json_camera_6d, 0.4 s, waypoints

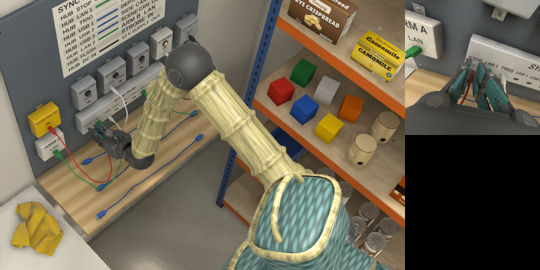R -359 -5 1809, -72 -31 62, 67 -58 47, 13. Base. Camera 1696, 11 -56 -82
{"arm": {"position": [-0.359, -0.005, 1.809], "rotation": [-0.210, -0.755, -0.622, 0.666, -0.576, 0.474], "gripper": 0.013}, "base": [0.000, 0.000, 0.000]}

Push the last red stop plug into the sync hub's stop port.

{"arm": {"position": [-0.364, -0.009, 1.811], "rotation": [-0.210, -0.755, -0.621, 0.667, -0.576, 0.473], "gripper": 0.007}, "base": [0.000, 0.000, 0.000]}
